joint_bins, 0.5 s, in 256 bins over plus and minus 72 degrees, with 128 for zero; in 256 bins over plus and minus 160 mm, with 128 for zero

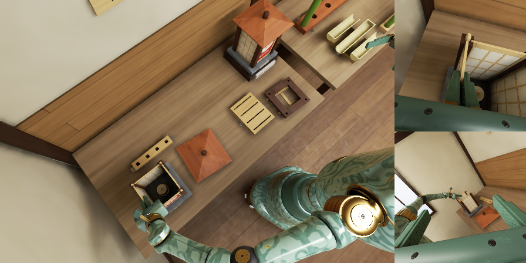R joints 46 52 -18 123 -75 61 -26, 393 -124 568, 15 99 -7, 92 -17 -35, 110. L joints 95 91 -135 54 -8 33 -91, 355 786 222, 72 16 -67, 22 -98 0, 4. Torso joints 447. Base. Camera 249 607 1215, 26 -13 -96, -44 -90 1

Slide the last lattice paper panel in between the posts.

128 128 128 128 128 128 128 255 126 126 125 126 137 128 122 1 128 128 128 128
